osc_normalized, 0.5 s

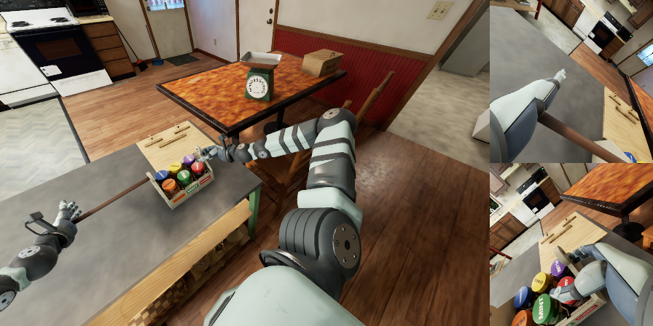R 556 -323 134, 59 76 -27, 66 -65 -38, 63, tips 13 3 105, 20 78 105, 5 79 105, -8 34 55. L 657 44 144, 34 -91 -23, -82 -40 40, 23, tips 47 -87 63, 22 -118 85, 3 -129 85, -15 -122 82. Base. Head -50 48. Camera 105 -61 639, 43 -51 -74, -77 -64 0

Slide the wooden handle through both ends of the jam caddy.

[0.001, 0.021, -0.002, 0.000, 0.000, 0.000, -0.21, 0.000, 0.000, 0.000, 0.003, -0.016, 0.004, -0.007, -0.020, 0.004, 0.000, 0.000, 0.000, -0.008, -0.055, 0.001, 0.000, 0.000, 0.000, 0.41, 0.000, 0.000, 0.000, 0.000, 0.000, 0.000, 0.000, 0.000, 0.000, 0.000, 0.000, 0.000, 0.000, 0.000, 0.000, 0.000, 0.000]
